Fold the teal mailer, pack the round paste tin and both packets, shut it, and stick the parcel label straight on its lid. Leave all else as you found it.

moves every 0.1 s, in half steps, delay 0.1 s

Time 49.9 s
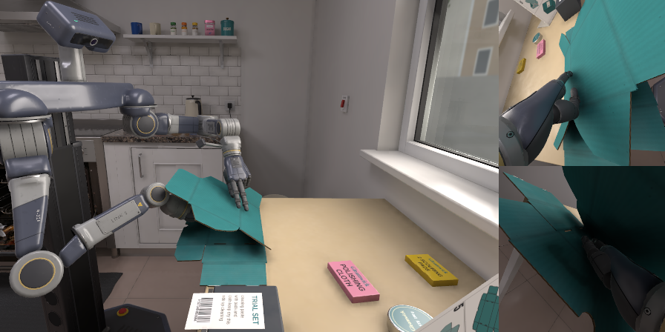C515 R476614458530595511589468534030t556604574i527644596m504654601r482645597l460623585e389599387 L487591482494599514463484591052t525417588i527354594m505346602r490463558l479462555e455543571

Rr500499502 Li497507509
Rr500499501 Li498509510
Rr500499502 Li500505506
Rr501497504
Rr501498503
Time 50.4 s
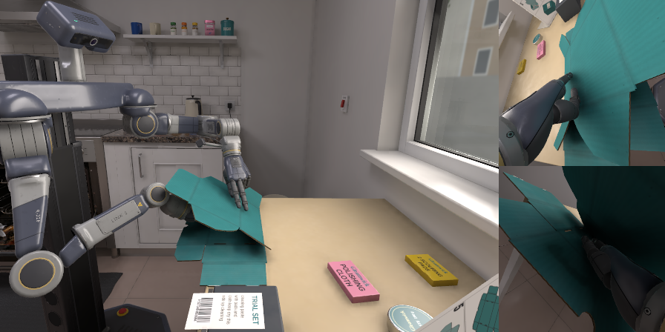C515 R476614458530595511589468534030t556604574i527644596m504654601r482645597l460623585e389599387 L487591482494599514463485592051t525417589i525355596m505346602r490463558l479462555e455543572

Ri500496504m501471522r500497503
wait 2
Rm501472522
Ri499497504r500497503
hold
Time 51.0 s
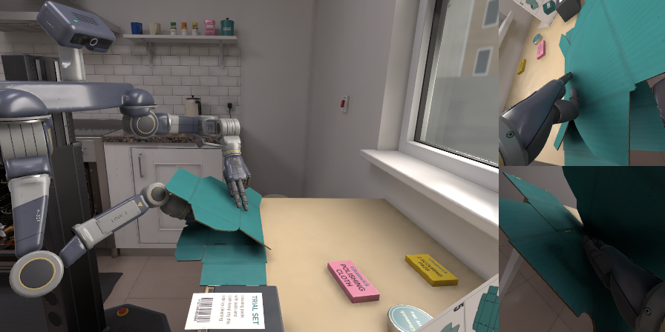C515 R476614458530595511588468534030t556604574i527643597m504653602r482644597l460623585e389599387 L487591482494599514463485592051t525417588i526355595m505346602r490463558l479462555e455543572

hold
Ri500497503r500497504 L511496511502502501500
Rr500498503 L523484517498504499500
Rr500497504 L534484530494502498500i502499498
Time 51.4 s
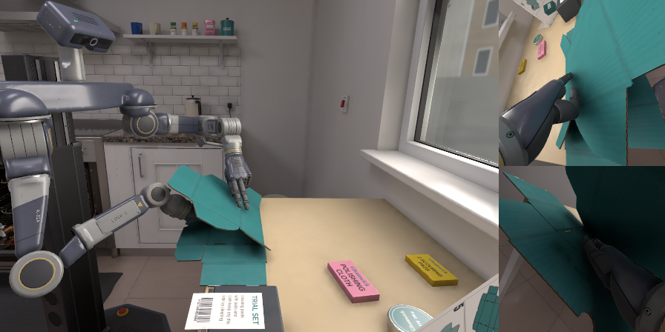C515 R476614458530595511588468534030t556604574i527644597m504654602r482645598l460623585e389599387 L489589484495599513464486592050t525417589i526357598m505346602r490463558l479462555e454543572

Ri499496504 L538488540493498495500t499501501i503496494
Rr500497503 L543490546491494495500t498502500i502497495e469512525
L544494547489494496500t497503500i500501501e471512521
Rm501473522 L544506548489494496500t497503500i499502503
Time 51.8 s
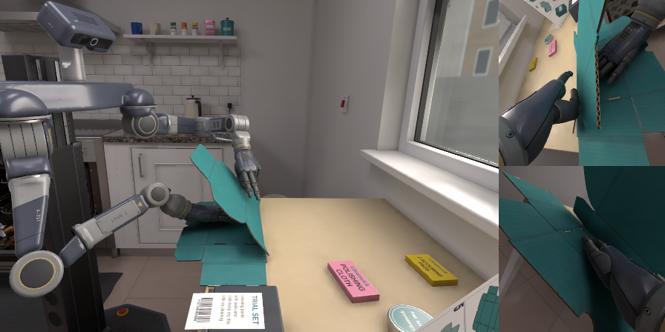C515 R476614458530595511588468534030t556604574i527643597m504654602r482645598l460623585e389599387 L497587492497600507461493592053t524418589i528355594m505346602r490463558l479462555e450545576

L545518551489492494500t497503500
L544524553489490494500
L542528554491490495500
Rm501472522r501498503 L529538554495488496500e468528511
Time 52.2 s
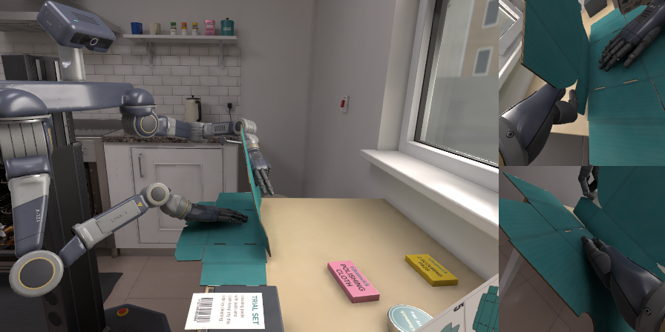C515 R476614458530595511589468534030t556604574i527643597m504654602r482645597l460623585e389599387 L507591502501600498456503590053t522419585i527356597m505346602r490463558l479462555e443552579

L513550550497484497500e463526514
L506548547497484497500
Ri500497504r501497503 L504544546499486497500
Rr501496504 L503528527498490499500i500503503
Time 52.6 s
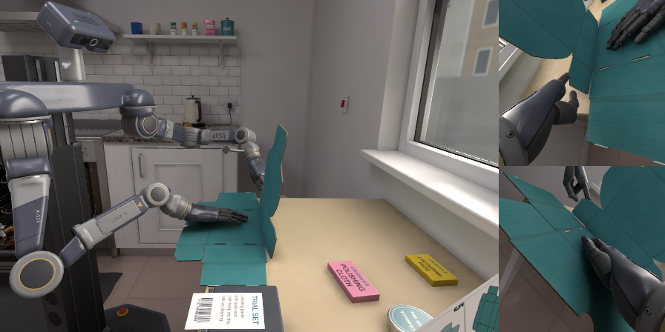C515 R476614458530595511589468534030t556604574i527643597m504654602r483645598l460623585e389599387 L511601513504600495446507584056t520422589i527356596m505346602r490463558l479462555e435559582

Rr500497503 L500510506i500502502
Rr500498502 Li500501500
Li500499499
Ri500497503m501472521
Li500499499
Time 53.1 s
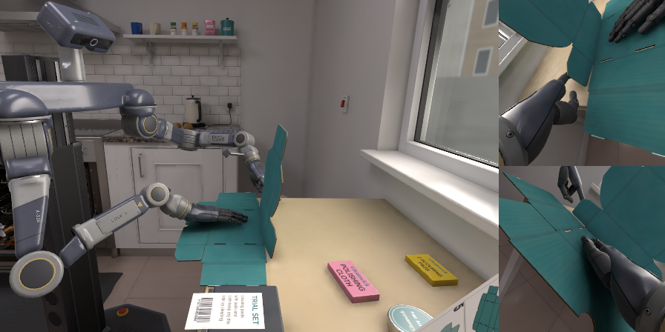C515 R476614458530595511588468534030t556604574i527644597m504653602r482645598l460623585e389599387 L511603515504600494444507582055t520422589i527357597m505346602r490463558l479462555e432561582

Rm501473521
L501498498
hold
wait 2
L504498491499514497500
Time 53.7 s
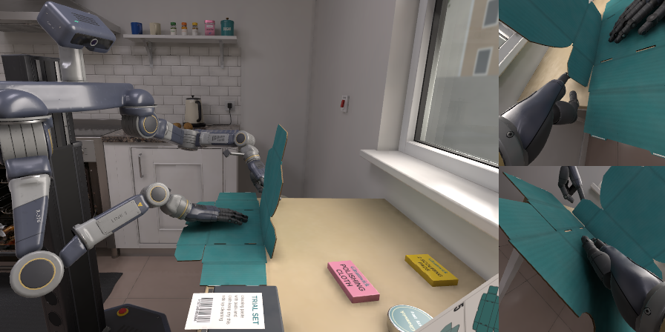C515 R476614458530595511589468534030t556604574i527644597m504653602r482645597l460623585e389599387 L511603515504600494444507582055t520422589i527357597m505346602r490463558l479462555e433561582

Rm501473522 L506496483497526497500
L508496478496532499500
Ri500496504 L509496476496532499500i500500501
Rm501472522 L509498476496532499500i500502503e536496479
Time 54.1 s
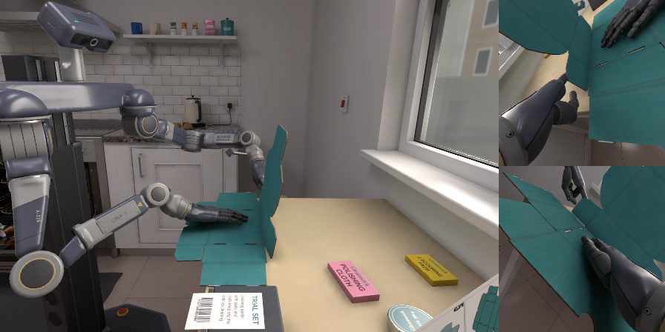C515 R476614458530595511589468534030t556604574i527644597m504654601r482645597l460623585e389599387 L513602511504599490463510592055t520422589i526357597m505346602r490463558l479462555e438563579

L511498476496530499500i501502503e538494478
L512496473496530499500e540496474
L511494472496528499500i501499499e538496474
L496486482498518499500i501497496
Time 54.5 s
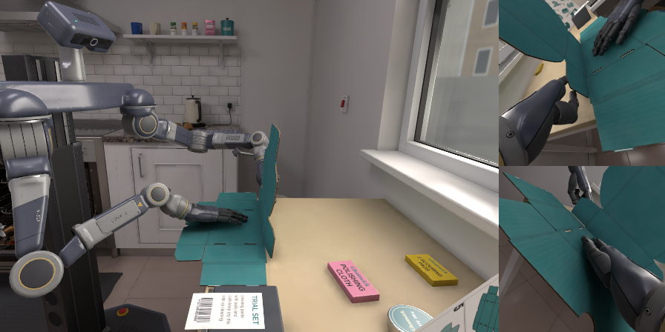C515 R476614458530595511589468534030t556604574i527643597m504654602r482645597l460623585e389599387 L516601506502599487485514598055t520422589i527358599m505346602r490463558l479462555e447561573

Ri500496505m501472522 L481478493i500496494
L472478500i500496494
L470482500i499497494
Ri500496504 Li499499498
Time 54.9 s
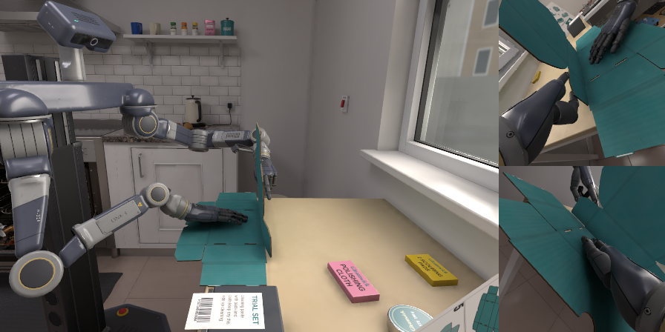C515 R476614458530595511589468534030t556604574i527644597m504654602r482645597l460623585e389599387 L512598505502599486487514598056t520422589i527354593m505346602r490463558l479462555e445561574

Li499502503
Rm501471522 L505502498i500503505
L509504499
L509504499
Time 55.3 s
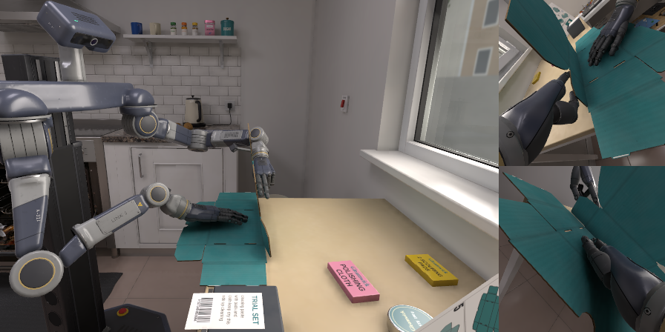C515 R476614458530595511589468534030t556604574i527643597m504653602r482645597l460623585e389599387 L511597505501599486487514598055t520421589i526356596m505346602r490463558l479462555e445561575

L509504499
L509506499
L506506500
L507506498
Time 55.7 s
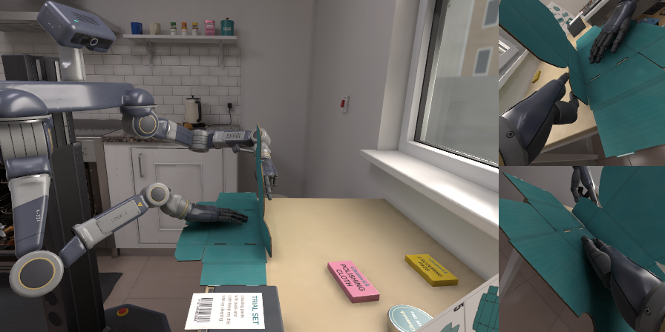C515 R476614458530595511588468534030t556604574i527643597m504653602r482645598l460623585e389599387 L513599505501599486487514598055t520422589i526356596m505346602r490463558l479462555e446561574

L507506498
L507506498
Ri499497504 L506506500
L504504500
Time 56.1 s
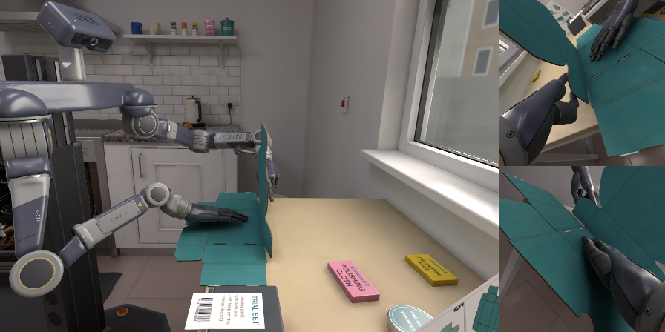C515 R476614458530595511588468534030t556604574i527643597m504653602r482645598l460623585e389599387 L515600505501599486487514598055t520422589i526356596m505346602r490463558l479462555e447561573

hold
Ri500498503
Ri500497504
Ri500496504m501472522 L499500502
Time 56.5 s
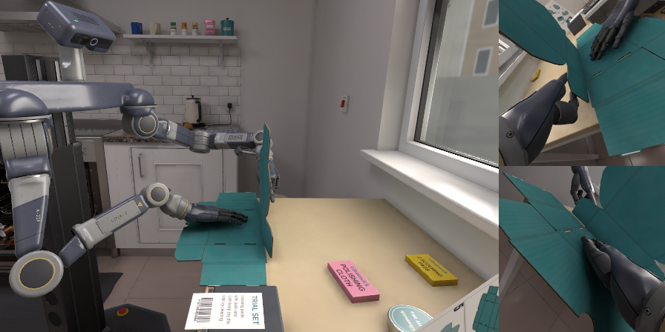C515 R476614458530595511588468534030t556604574i527644597m504653602r482645598l460623585e389599387 L515600505501599486487514598055t520422589i526356596m505346602r490463558l479462555e447562573

Ri499494506 L508500514e501492503
L514500531e500490504
Ri500498502 L505494555e489494513
R493530497i500498502 L492490574e474494522
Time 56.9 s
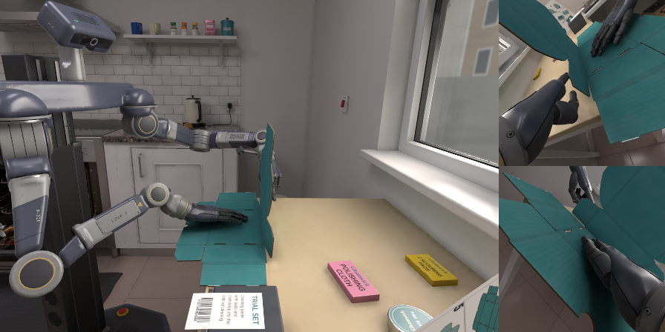C515 R476614458530595511588468534030t556604574i526643597m504653602r482645598l460623585e389599387 L517600510502599486487514598055t520422589i526356596m505346602r490463558l479462555e447560573

R497518497 L484488582500496500500e464494527
R501504496 L480486582500492500500e457496529
R505492498r500499501 L469484576500484500500e442500534
R505484498i500501499r500501499 L458478567500474500500e426502538
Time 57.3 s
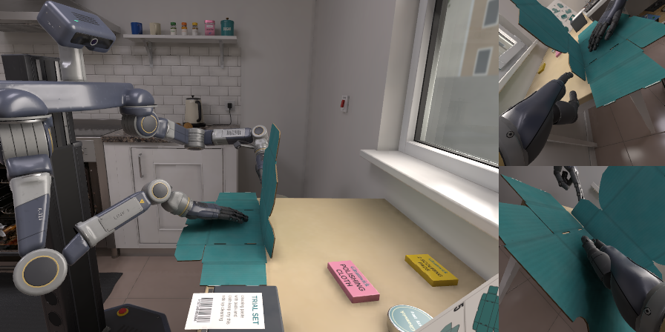C515 R477612458528595510589470534026t556604574i527641599m505648607r483643600l460623585e391598387 L514598528503599486483514597055t520422589i526356596m505346602r490463558l479462555e440560579

R501468496i500502498m499476516r500502498 L445462554500470500500e416500537
R496452492496498511500m499481512 L440446541500470500500e415492532
R494454470497488507500m498488506 L436434527502468501500e419484527
R492462446498478506500m499507496 L439436514502470501500e428482522
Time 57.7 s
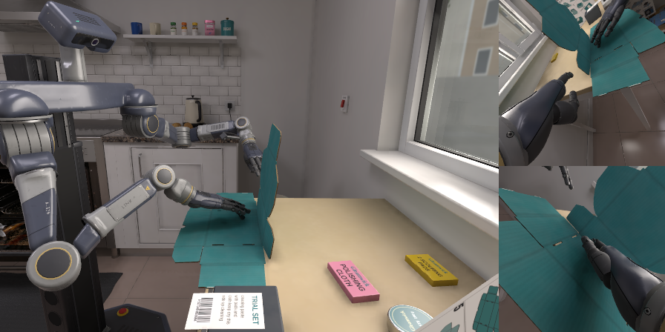C515 R477603457523597509590476536016t556604574i527643597m505625624r482645598l460623585e400593385 L503589539506599487461514591055t520422589i526356596m505346602r490463558l479462555e422559587

R492468435499472504500m500520487 L460458504500482500500e457488512
R494470436499472504500m500521485 Le488492504
R498472437499472504500m500514488 L498500499
R500474444499474504500m500510491
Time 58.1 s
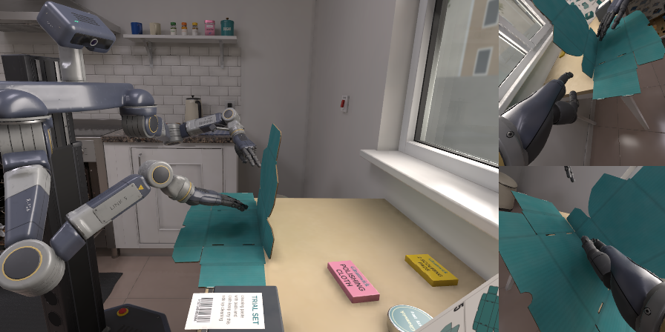C515 R476596444518598511581478554026t556604574i527643597m504645610r482645598l460623585e398586373 L496581541507599488451514586055t520422589i526356596m505346602r490463558l479462555e412556590

R498484465499484502500m500507493
R496494488
R496498499502500501500m500502497
R497500501m500503497
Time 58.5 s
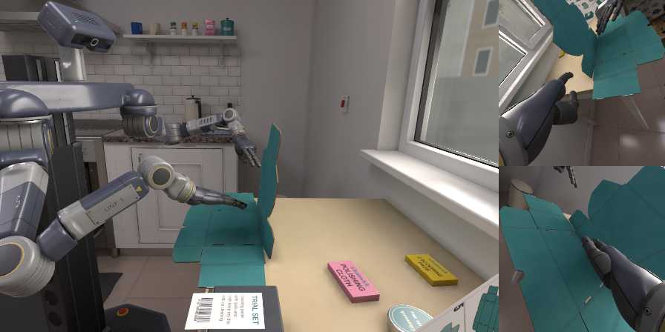C515 R476593438516598513576479562028t556604574i527643597m504651605r482645598l460623585e396582368 L496582541507599488451514586055t520422589i526356596m505346602r490463558l479462555e412556590

Li500500501
Lt498505508i500505506m500503502
Rm500501498 Lt494527528i499516516m501510509r500499501
Rm500500499 Lt494558536i498526521m501525518r500500502l501500501
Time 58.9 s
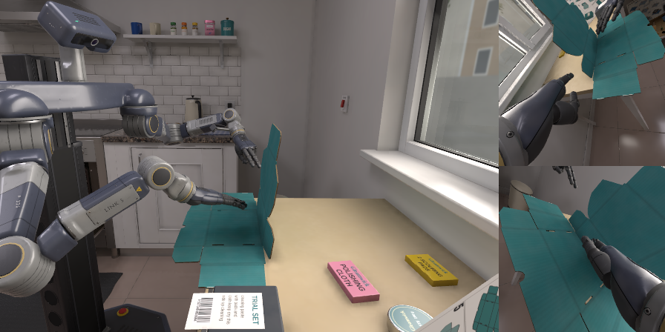C515 R476594438516598513576479562030t556604574i527643597m504654602r482645598l460623585e396582368 L496582541507599488451514586055t519424594i526359600m505349604r490463558l479462555e412556590

Rm500499500 Lt496577525i498531520m502536518r500499505l501500502
Rm500499501 Lt501562508m501535513r500497507l500499504
Lt502536497i499512506
Lt501516497
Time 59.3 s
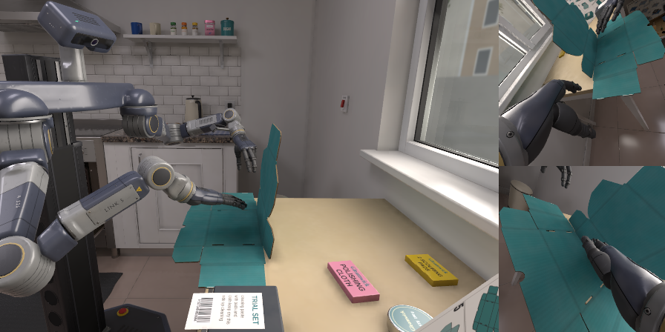C515 R476594438516598513576479562030t556604574i527643597m504653602r482645598l460623585e396582368 L496582541507599488451514586096t514502626i524392623m506389625r490461564l479462558e412556590

Ll500499501
Rt504497501r501494506l502497505 Lm500501500
Rt502493503r503487512l503497505
Rt502493503r503487512l505497505
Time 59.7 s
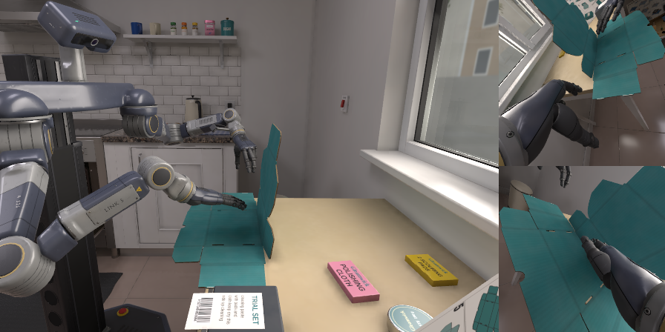C515 R476594438516598513576479562031t557602575i527643597m504653602r483641601l461622587e396582368 L496582541507599488451514586096t515512623i524394624m506393625r490459566l478461559e412556590

Rt502493501r502486511l501494506
Rt502493498r499485510l497488510
Rt501492497r496484509l493487509
Rt496494496r495483508l494486508
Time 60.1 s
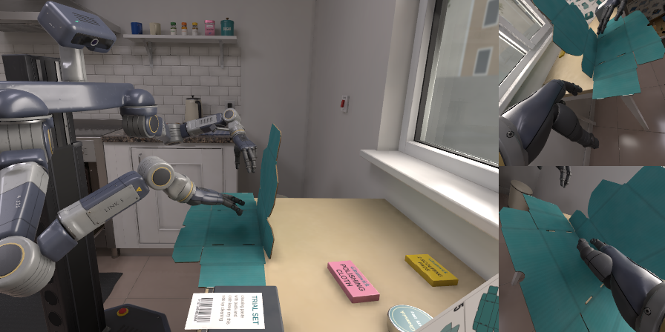C515 R476594438516598513576479562040t559593576i527643597m504653602r485622616l461612597e396582368 L496582541507599488451514586096t515512623i524394624m506394625r490459566l478461559e412556590

Rt495497497r497483506l495485507
Rt495498500r500483505l496485506
Rt497498503r502483504l499485505
Rt497498504r502483502l502486504
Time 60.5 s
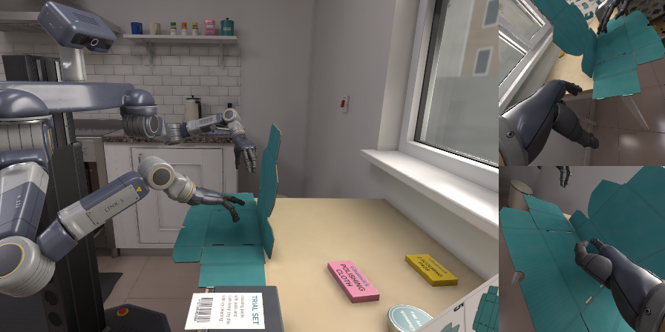C515 R476594438516598513576479562045t553588574i527643597m504653602r481600625l455593606e396582368 L496582541507599488451514586096t515512623i524394624m506394625r490459566l478461559e412556590

Rt497498504r502483501l504486503
Rt497498503r502483500l505486502
Rt498499503r503483499l505487501
Rr503483497l505487500
